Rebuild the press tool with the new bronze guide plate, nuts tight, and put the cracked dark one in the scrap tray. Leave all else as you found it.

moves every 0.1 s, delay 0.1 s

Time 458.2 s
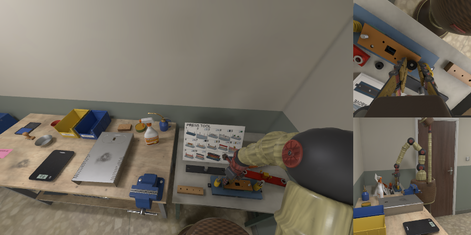C543 R578708327499600500410500457027e560551274

R502500500500504499500
R501499498501497500500
R501498498501478500500
R500498498500458500500
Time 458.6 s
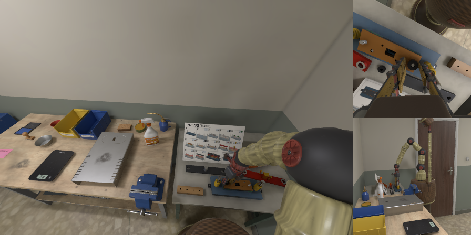C543 R579708327500600500409500458034e560551273

R500498499500448500500
R500499499500446500500
R500499499500446500500
R500499499500446500500
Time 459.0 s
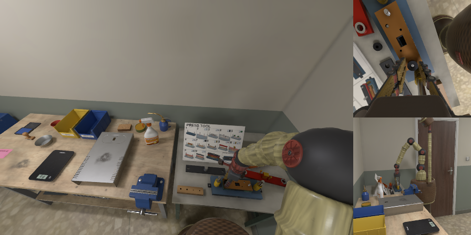C543 R579708327500600500463501407034e560551273

R501498499500447500500
R501498499500447500500
R500499499500446500500
R500499499499446500500
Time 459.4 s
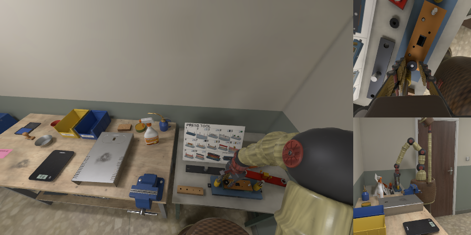C543 R579708327500600501540501409034e560551273

R500499499499446500500
R500499499500446500500
R500499499500446500500
R500498499500446500500
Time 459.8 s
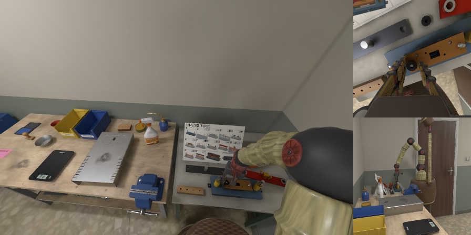C543 R579708327500600500594500466034e560551274

R500498499500446500500
R501499499500447500500
R501499499500447500500
R500499499500446500500
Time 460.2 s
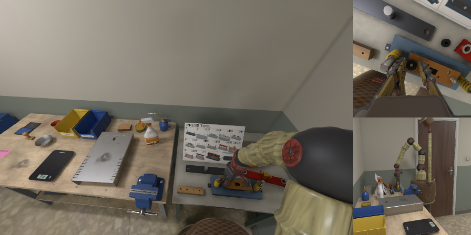C543 R579708327500600500590500543034e560551274

R500499499500446500500
R500498499500446500500
R500498499500446500500
R500499499500446500500
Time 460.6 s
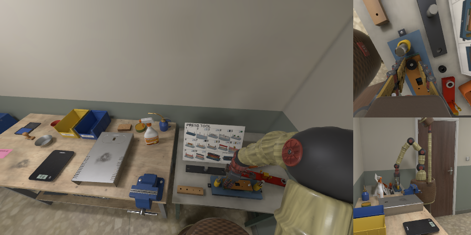C543 R579708327500600500531500595034e560551274

R500499499500447500500
R500499499500447500500
R500498499500446500500
R500499499500449500482
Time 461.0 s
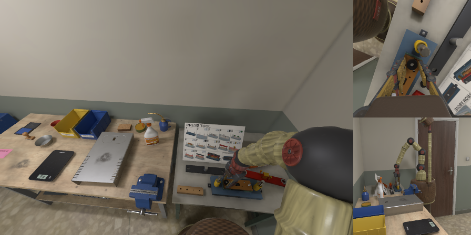C543 R579708327500600500454500589034e560550274

R500499499500467500500
R499499499500486500500
hold
hold
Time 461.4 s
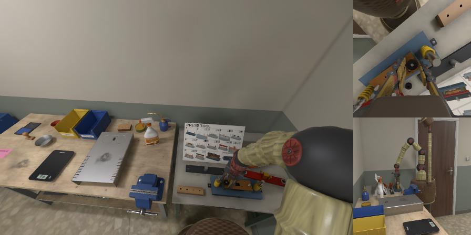C543 R578708327500600500422500563032e560550274

hold
hold
hold
hold
